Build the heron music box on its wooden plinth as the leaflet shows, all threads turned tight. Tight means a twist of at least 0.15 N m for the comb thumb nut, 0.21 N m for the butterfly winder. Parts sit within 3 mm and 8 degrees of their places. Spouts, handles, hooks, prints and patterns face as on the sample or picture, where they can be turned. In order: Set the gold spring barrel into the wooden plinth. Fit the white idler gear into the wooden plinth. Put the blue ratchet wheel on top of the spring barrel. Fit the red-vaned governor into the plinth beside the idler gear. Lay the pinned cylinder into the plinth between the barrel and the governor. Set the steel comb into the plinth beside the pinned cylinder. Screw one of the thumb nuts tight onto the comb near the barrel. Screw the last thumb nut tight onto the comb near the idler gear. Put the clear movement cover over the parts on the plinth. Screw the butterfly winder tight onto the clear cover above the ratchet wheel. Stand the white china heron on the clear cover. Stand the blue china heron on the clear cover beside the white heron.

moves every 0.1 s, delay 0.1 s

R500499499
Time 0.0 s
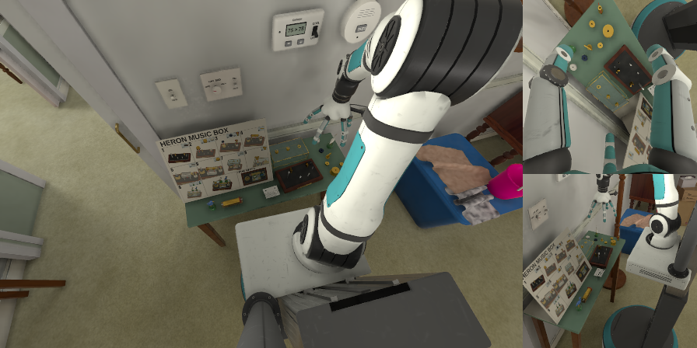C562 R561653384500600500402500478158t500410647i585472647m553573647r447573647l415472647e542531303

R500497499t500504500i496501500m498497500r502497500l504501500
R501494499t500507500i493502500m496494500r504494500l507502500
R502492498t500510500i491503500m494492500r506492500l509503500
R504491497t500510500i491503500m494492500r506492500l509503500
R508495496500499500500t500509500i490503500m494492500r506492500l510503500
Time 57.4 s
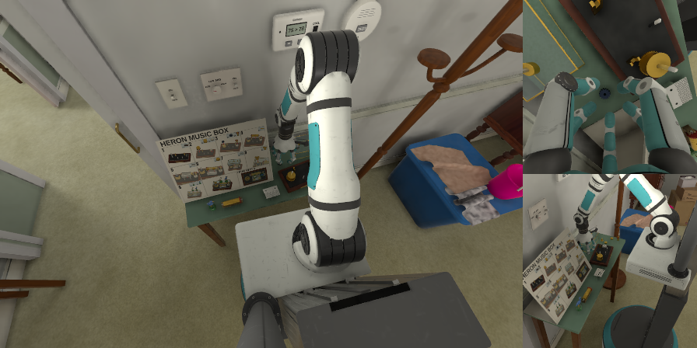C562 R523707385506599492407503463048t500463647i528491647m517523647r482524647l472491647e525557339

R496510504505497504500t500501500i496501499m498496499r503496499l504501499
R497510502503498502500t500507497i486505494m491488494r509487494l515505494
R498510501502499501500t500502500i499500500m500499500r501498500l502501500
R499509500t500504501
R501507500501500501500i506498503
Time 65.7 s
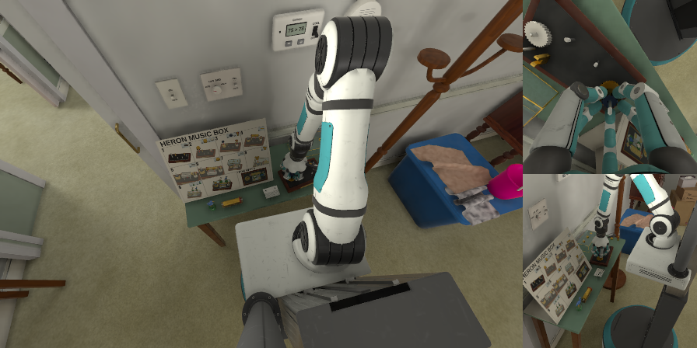C562 R531708362500600500402500479027t500479647i520494646m512517647r487518646l479493646e532548331

hold
Rm501501500
R500498499i501500500
R501492499l499500500
R503484500
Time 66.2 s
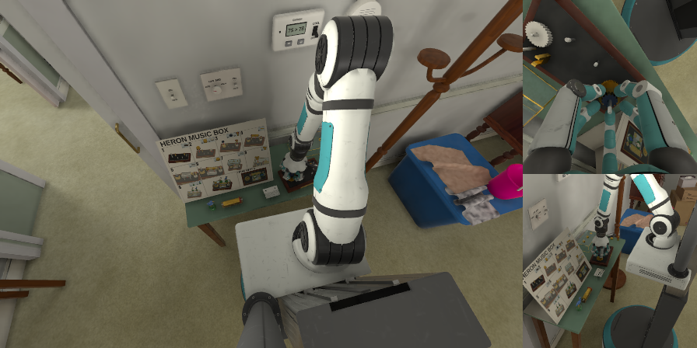C562 R531707362500600500402500479034t500475647i523493646m514520647r485520646l477492646e532548331

R511476501
R518473502
R521479502
R518488502
R513494502
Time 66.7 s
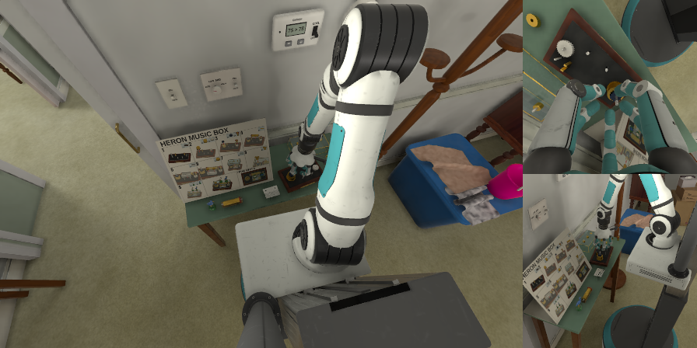C562 R538696364500600501402500479034t500475647i524493646m514520647r485520646l476492646e536541323

R508497501
hold
hold
hold
Rt500497501i505498502m502503501r498503501l495498502
Rt500481505i520493505m511515505r489515505l480494505
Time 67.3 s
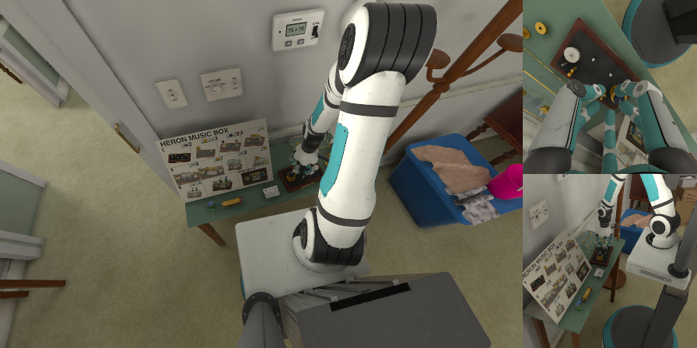C562 R541695364500600500402500479034t500475647i524493646m514520647r485520646l476492646e538540321

Rt500460506i559481501m525534506r476533506l442481501
Rt500447500i577475486m530541501r470541501l426476488
Rt500454495i560480484m528539495r472539495l433478478
Rt500472494l460487479
Rt500488496i513496491
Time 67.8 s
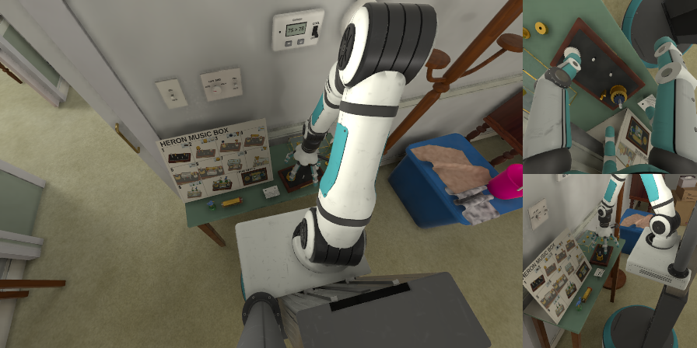C562 R541695364500600500402500479146t500417649i599468640m547565650r453565650l398467638e538540321

Ri511497491l494498494
Rl498499498
Rt500503500i506498495m500500499r500499500
R501496499t500509500m498497500r502496500
R501493499t500512500m496494500r504494500
